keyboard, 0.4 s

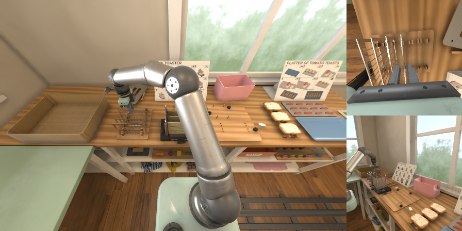R -260 525 485, 0 100 0, 0 0 100, 20. Base. Camera 1481, 0 77 64, 100 0 0

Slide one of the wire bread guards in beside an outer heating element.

> r2 x20
